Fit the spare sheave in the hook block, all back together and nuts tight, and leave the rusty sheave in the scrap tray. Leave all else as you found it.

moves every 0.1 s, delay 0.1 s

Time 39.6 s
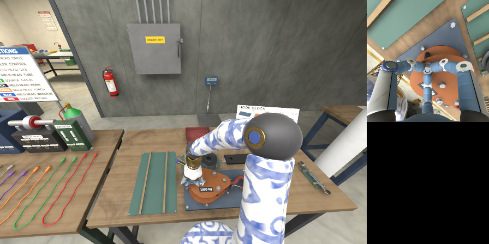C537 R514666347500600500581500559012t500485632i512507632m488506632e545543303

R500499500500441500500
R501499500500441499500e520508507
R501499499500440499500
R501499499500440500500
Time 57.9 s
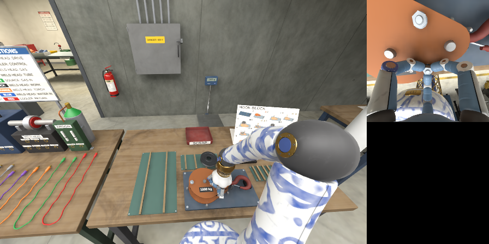C537 R547667338501600500589500453014t500485632i512508633m486507633e554538291

R501500500500440500500
R500500500500440500500i491495494e517504499
R500500500500441500500
R501500500500440499500e521507499
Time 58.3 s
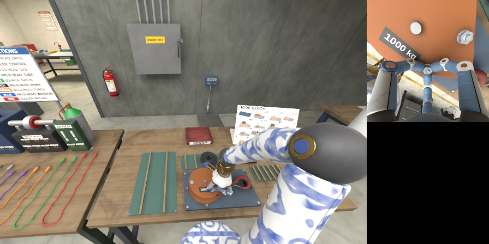C537 R547667338500600500592500540014t500484632i513507632m486507633e561540290

R500500500500440499500
R501500499500441500500
R501500500499441500500e526510499
R501499500499441500500
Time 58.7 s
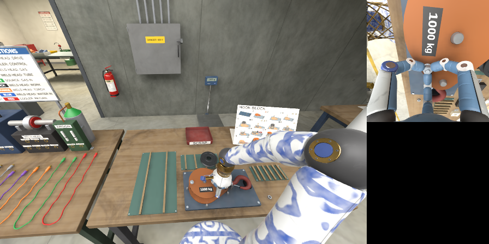C537 R547667338500600501527499596014t500484632i513507633m487507633e570543290

R501500500500441500500e529514500
R501500499500440500500
R501500499500440499500e529518500
R501500500500441499500
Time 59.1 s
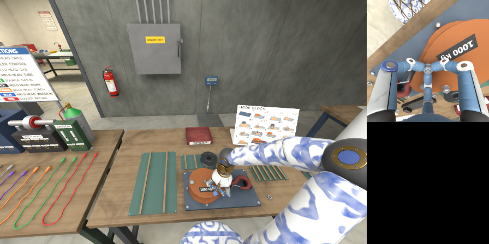C537 R547667338500600500442500581014t500485632i513508633m487508632e582549290

R501500500500441500500
R501500500500441500500m508494494e526522501
R501500500500441499500
R501500500500441499500
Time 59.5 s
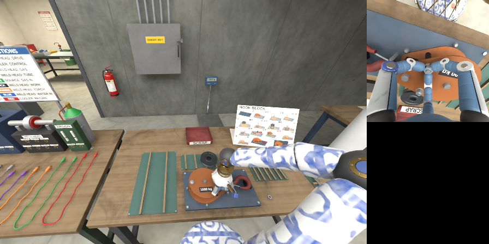C537 R547667339500600500400500506014t500485632i513508633m487508633e593558290

R501500500499441500500e521524502
R501500500499440500500
R501500500500440500500e517524502
R501500499500444499500
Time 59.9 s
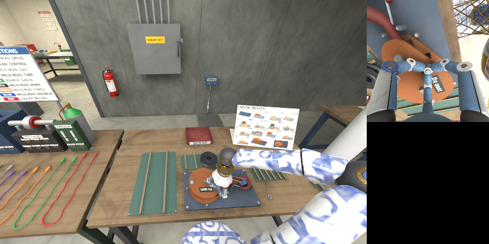C537 R547667339500600500432500427014t500485632i512509633m486508633e602567291

R501500499500465499500
R501500500500488500500
hold
hold
